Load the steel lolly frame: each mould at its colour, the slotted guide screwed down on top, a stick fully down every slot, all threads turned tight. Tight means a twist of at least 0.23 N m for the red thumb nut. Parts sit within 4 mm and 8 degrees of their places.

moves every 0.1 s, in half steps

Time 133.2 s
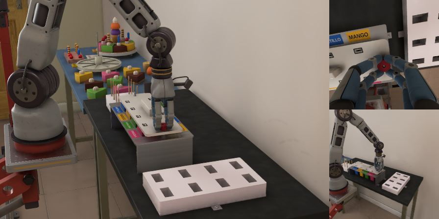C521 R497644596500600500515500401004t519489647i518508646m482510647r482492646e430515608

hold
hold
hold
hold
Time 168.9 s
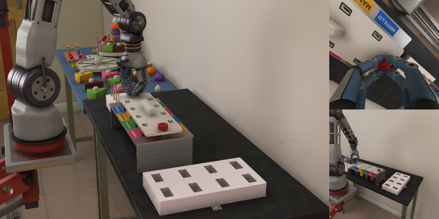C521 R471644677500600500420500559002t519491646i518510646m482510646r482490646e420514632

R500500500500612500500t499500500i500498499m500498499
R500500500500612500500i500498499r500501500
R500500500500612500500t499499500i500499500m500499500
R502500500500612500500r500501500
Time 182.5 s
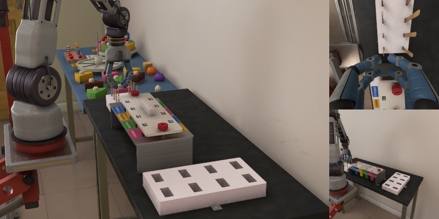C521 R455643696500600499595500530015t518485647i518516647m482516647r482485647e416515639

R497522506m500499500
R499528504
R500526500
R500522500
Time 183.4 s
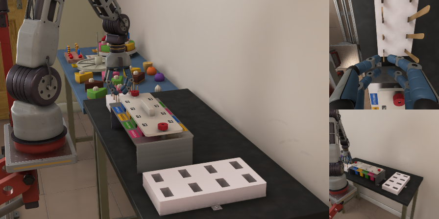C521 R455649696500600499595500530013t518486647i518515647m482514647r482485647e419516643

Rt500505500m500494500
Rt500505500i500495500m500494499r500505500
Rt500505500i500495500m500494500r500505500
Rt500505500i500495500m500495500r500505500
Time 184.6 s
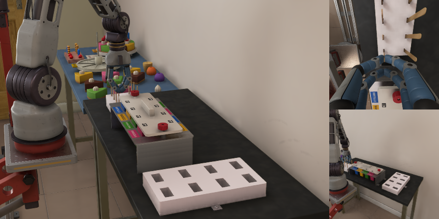C521 R455646696500600500595500530000t518495646i518507646m482504646r482494645e418516642

R500426500
R500404498
R501392494
R505392478500500500500
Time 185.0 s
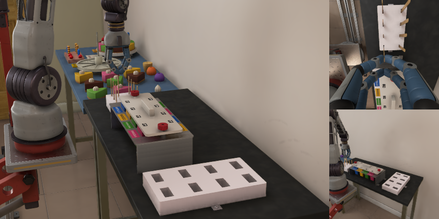C521 R455627696500600500595500530000t518495646i518507646m482504646r482494645e411512632

R512398459
R521418434
R526444413
R532470399
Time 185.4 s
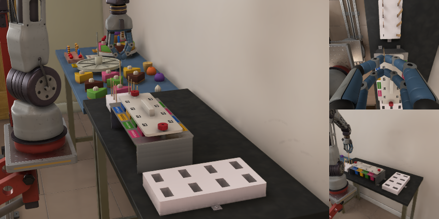C521 R459611681500600501595500530000t518495646i518507646m482504646r482494645e402510618

R533488391
R535498390
R533502389
R533502389
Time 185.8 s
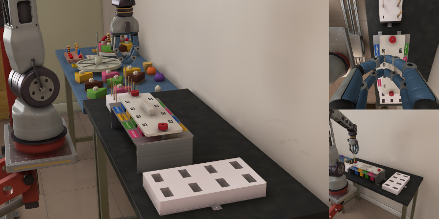C521 R466611659500600501595500530000t518495646i518507646m482504646r482494645e394510611

R533502389
R536502388
R536502388
R536502388
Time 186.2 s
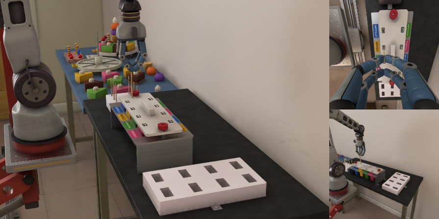C521 R473610636500600501595500530000t518495646i518507646m482504646r482494645e390510611

R535502390
R535502390
R536502388
R534510396
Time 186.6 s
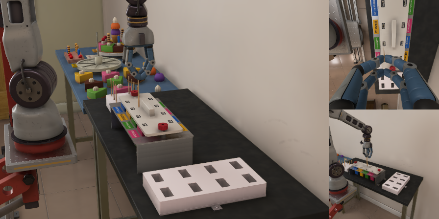C521 R480611614500600501595500530000t518495646i518507646m482504646r482494645e392510613

R529524409
R523534435
R513536461
R506530485
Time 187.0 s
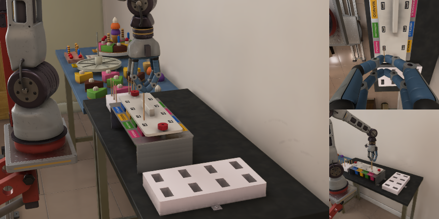C521 R484617602500600501595500530000t518495646i518507646m482504646r482494645e400510613

hold
hold
hold
hold
R500508500502500498500
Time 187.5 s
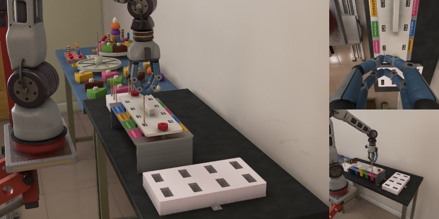C521 R484618602500600500595500530000t518495646i518507646m482504646r482494645e401510613

R500514498
R500520498502500498500
R500522500
R500526500
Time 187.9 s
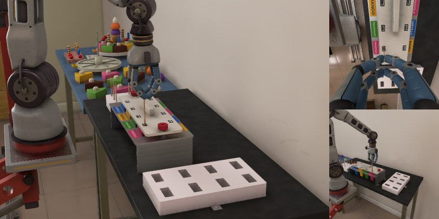C521 R484621602501600502595498530000t518495646i518507646m482504646r482494645e403510613

R500532500
R500548500
R500560500
R500566500
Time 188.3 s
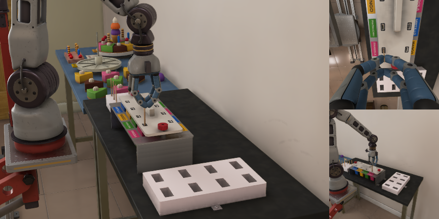C521 R484629602501600502595498530000t518495646i518507646m482504646r482494645e408511612

R500564500
R500552500
R500536500
R498520500
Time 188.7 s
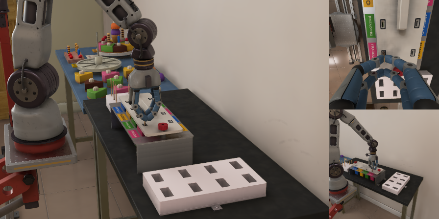C521 R484639602501600502595498530000t518495646i518507646m482504646r482494645e415511611

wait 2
R500506502
Rt500517491i500473485m500475485r500525486
R500504502t500506497i500490496m500491496r500509496
Rt500499500i500500501m500500501r500501500
Ri500501500m500501500r500499500
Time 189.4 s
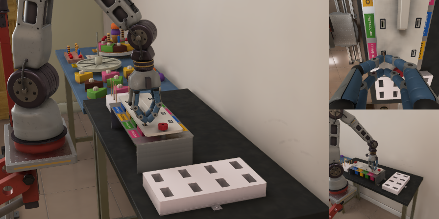C521 R484640602501600502595498530000t518493646i518508647m482506647r482493646e415512611

R500504500
R500500500t500500499i500500499m500500499r500500499
Rt500498499i500502499m500502499r500498499
R500498500t500493500i500507500m500507500r500494500
Rt500490500i500509499m500509500r500493500
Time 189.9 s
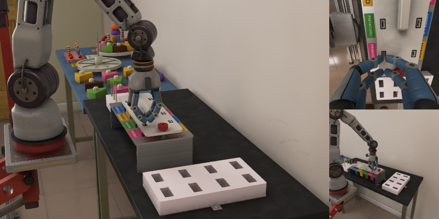C521 R484640602501600502595498530004t518491646i518511646m482508646r482490646e415512611

Rt500493501i500506500r500494501
Ri500502500
R500498502
R499488506
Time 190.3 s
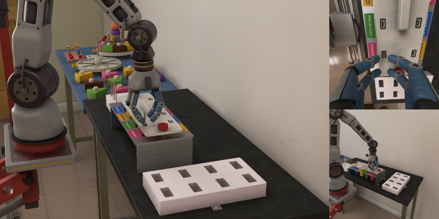C521 R484640602501600502595498530017t518484647i518516646m482515646r482485646e415511611

R498478516r500499500
R494474544
R492480572
R489488595
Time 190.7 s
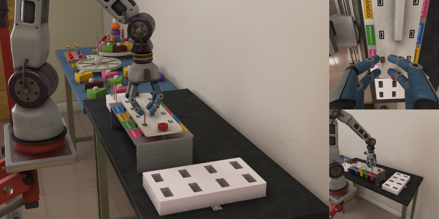C521 R483635610501600501595498530016t518484647i518516646m482516646r482484647e410511613

R488496605
R487500611
R487500611
R487500611
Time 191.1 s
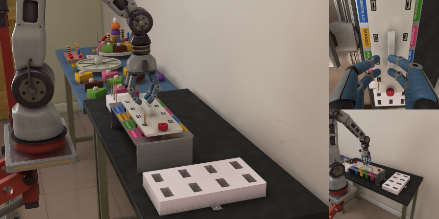C521 R481635632501600501595499530016t518484647i518516646m482516646r482484647e409511616

R487500609
R489502612500500502500
R489500612
R489500612
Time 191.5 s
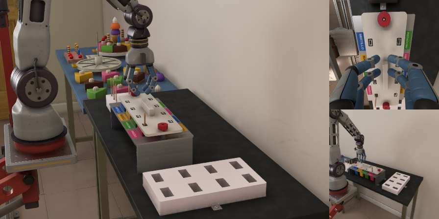C521 R478635655501600500595500530016t518484647i518516646m482516646r482484647e412511621

R487500611
R489502612
R489502612
R489504610
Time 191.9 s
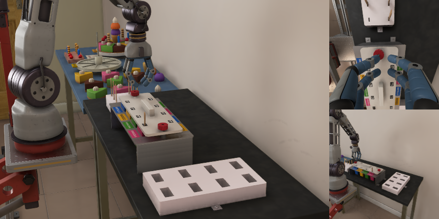C521 R475635677501600500595500530016t518484647i518516646m482516646r482484647e418513630

R487508609
R488518601
R490526587
R494530558
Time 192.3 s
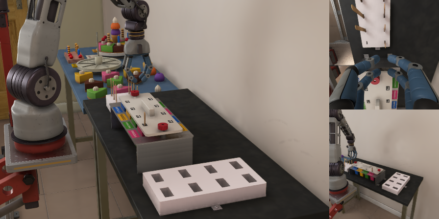C521 R473638698501600500595500530016t518484647i518516646m482516646r482484647e423517642

R496528532
hold
R500506502
hold
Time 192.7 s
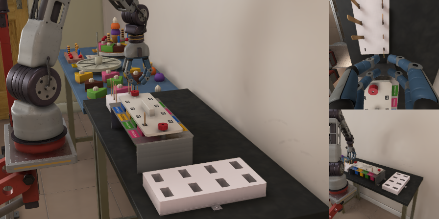C521 R472642702500600500595500530016t518484647i518516646m482516646r482484647e425519645

hold
R500508498t500501500i500499500m500499500r500501500
R503516494t500503499i500496499m500496499r500504499
R503526494t500501500i500499500m500499500r500501500
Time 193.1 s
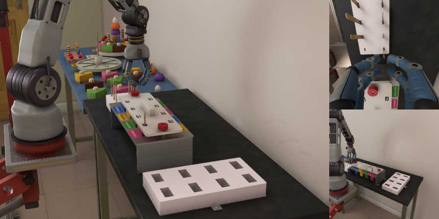C521 R472643702500600500595500530016t518484647i518516646m482515646r482484646e426519646

R503530496
R500528500
R500522500
R500512500m500501500
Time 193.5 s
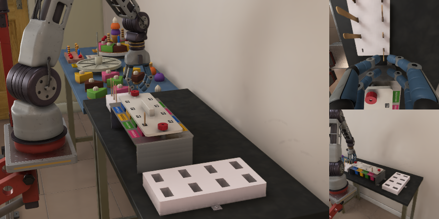C521 R473649701500600500595500530014t518485647i518515646m482514646r482485646e428520648

hold
hold
Rt500502500i500499500m500499500r500501500
Rt500505500i500496500m500496500r500504500
hold
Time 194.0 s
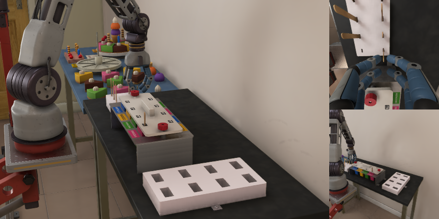C521 R473649701500600500595499530009t518488647i518513646m482513646r482487646e428521649

Rt500505500i500496500m500496500r500505500
Rt500505500i500496500m500495500r500505500
Rt500505500i500496500r500505500
Rt500505500i500496500m500495500r500505500
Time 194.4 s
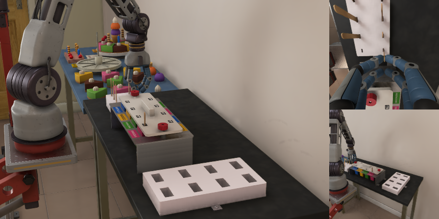C521 R473649701500600500595499530000t518493647i518509647m482508647r482493647e428521649

Rt500501500i500501500m500495500r500504500
Rt500508495i500487494m500488494r500512494
Rt500517490i500475486m500476486r500524486
Rt500523485i500466478m500468477r500532477
Rt500522487m500469479
Rt500522487i500468479r500531479
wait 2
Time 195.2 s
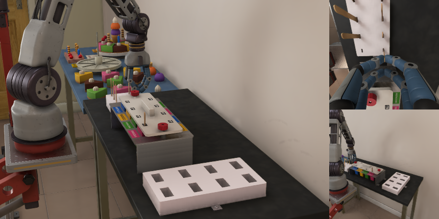C521 R473649701500600500595499530000t518496645i518507646m482505645r482495645e428521649

R500486500
R500466500
R500438500
R500416500
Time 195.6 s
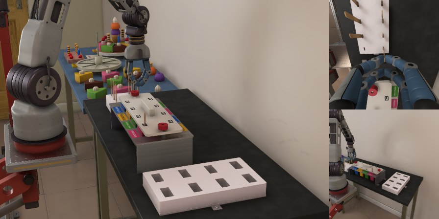C521 R473641701500600500595499530000t518496645i518507646m482505645r482495645e425519645

R501396496
R503390490
R508394473
R517406452
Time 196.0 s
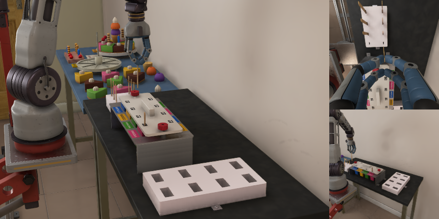C521 R474619697501600501595499531000t518496645i518507646m482505645r482495645e417514635

R524428427
R533454408498500502500
R534478396
R537492392
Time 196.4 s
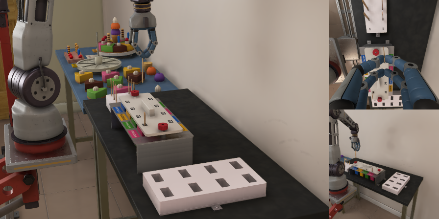C521 R480610678500600500595500531000t518496645i518507646m482505645r482495645e412512625

R535500392
R537502392
R537502392
R537500390
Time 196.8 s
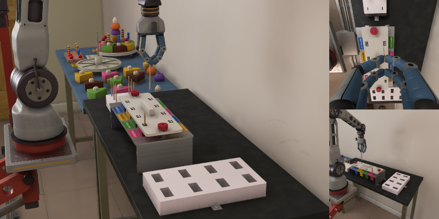C521 R488610656500600501595500531000t518496645i518507646m482505645r482495645e409511619

R537500390
R537500392
R537500392
R537500392
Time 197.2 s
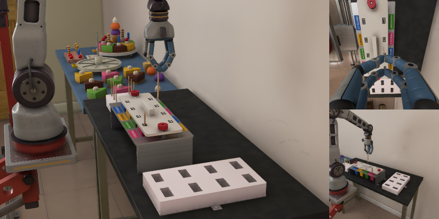C521 R496610634500600501595500531000t518496645i518507646m482505645r482495645e409511616

R539502392
R537504394
R533514404
R527528421
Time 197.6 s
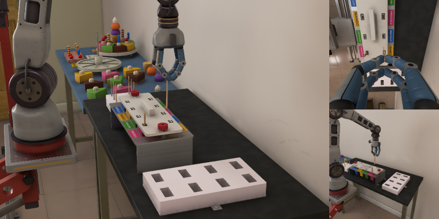C521 R503612613500600501595500531000t518496645i518507646m482505645r482495645e415511614

R517536452
R507534477
R503520494
hold
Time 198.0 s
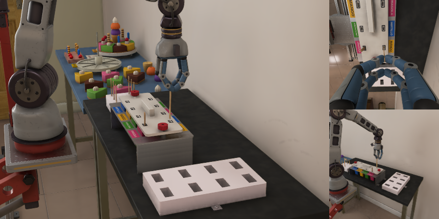C521 R505618608500600500595500531000t518496645i518507646m482505645r482495645e420512612

R500500502
hold
R500502500
R500508498498500498500
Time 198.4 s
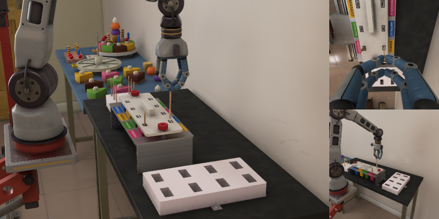C521 R505618608500600500595500531000t518496645i518507646m482505645r482495645e420512612

R498514498499500494500
R498518498
R498522500
R500526500
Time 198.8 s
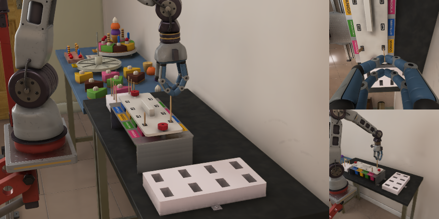C521 R504622608503600500595497531000t518496645i518507645m482505645r482495645e420512612

R500530500
R500546500
R500562500
R500570500
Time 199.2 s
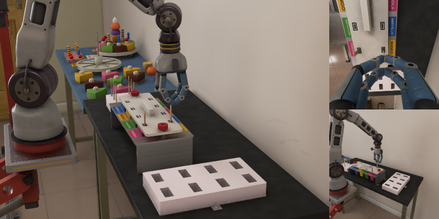C521 R505630608503600500595497531000t518496645i518507645m482505645r482495645e424513612

R498570500
R498556500
R498540500
R500522500
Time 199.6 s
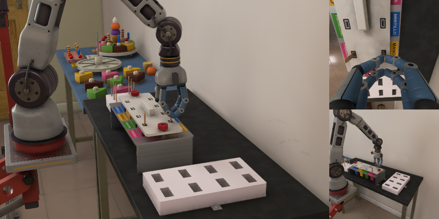C521 R504639608503600500595498531000t518496645i518507645m482505645r482495645e430515612

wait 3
R500504502t500511494i500482491m500483491r500517491
Rt500499500i500499500m500499500r500501500
Ri500501500m500501500r500499500
R500502500
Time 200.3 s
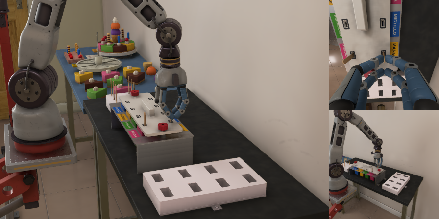C521 R504640608503600500595498531000t518494646i518509646m482507646r482493646e431515612

Rt500500499m500500499r500500499
Rt500499499i500500499m500500499r500500499
Rt500495500i500504500m500504500r500496500
Rt500491500i500509500m500507500r500492500
Rt500492501m500507501r500492501
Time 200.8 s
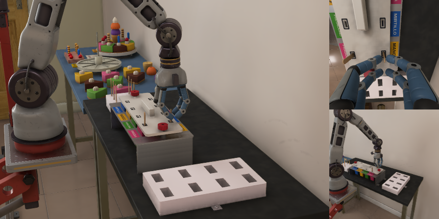C521 R504640608503600500595498531011t518487645i518514646m482511646r482489646e431515612

Ri500505501m500506501
R500498500i500500501
R495490507
R489480519
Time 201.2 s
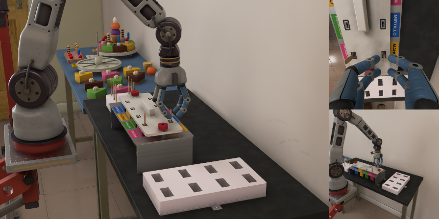C521 R504639609503600500595498530016t518484646i518516647m482516646r482485646e430515612

R476478543
R465482566
R454486585
R451490594
